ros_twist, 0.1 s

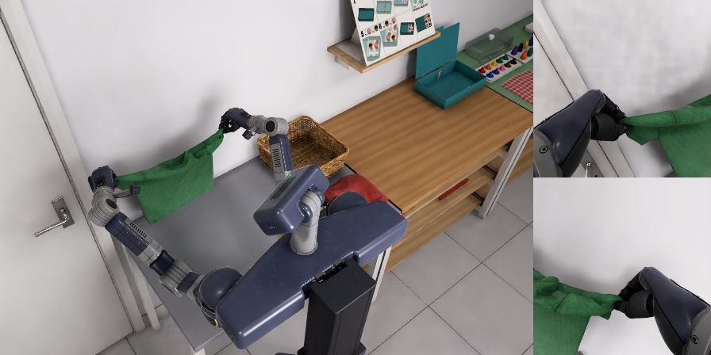R 720 -195 1173, 51 36 -78, 82 9 57, 0, tips 15 39 126, 17 54 126, 4 48 126, -13 47 121, -28 49 109. L 722 236 1175, 51 -37 -78, -81 9 -58, 0, tips 14 -40 125, 19 -52 126, 4 -51 126, -12 -46 122, -28 -49 109. Base. Camera -496 506 2389, 55 -41 -73, -60 -80 0

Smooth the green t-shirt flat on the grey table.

right_twist: {linear: {x: 0.000, y: 0.000, z: 0.000}, angular: {x: 0.00, y: 0.00, z: 0.00}}
right_gripper: {position: 0.000}
right_thumb: {thumb_x: 0.000, thumb_y: 0.000, thumb_z: 0.000}
right_index: {index_x: 0.000, index_y: 0.000, index_z: 0.000}
right_middle: {middle_x: 0.000, middle_y: 0.000, middle_z: 0.000}
right_ring: {ring_x: 0.000, ring_y: 0.000, ring_z: 0.000}
right_little: {little_x: 0.000, little_y: 0.000, little_z: 0.000}
left_twist: {linear: {x: 0.000, y: 0.000, z: 0.000}, angular: {x: 0.00, y: 0.00, z: 0.00}}
left_gripper: {position: 0.000}
left_thumb: {thumb_x: 0.000, thumb_y: 0.000, thumb_z: 0.000}
left_index: {index_x: 0.000, index_y: 0.000, index_z: 0.000}
left_middle: {middle_x: 0.000, middle_y: 0.000, middle_z: 0.000}
left_ring: {ring_x: 0.000, ring_y: 0.000, ring_z: 0.000}
left_little: {little_x: 0.000, little_y: 0.000, little_z: 0.000}
cmd_vel: {linear: {x: 0.000, y: 0.000}, angular: {z: 0.00}}
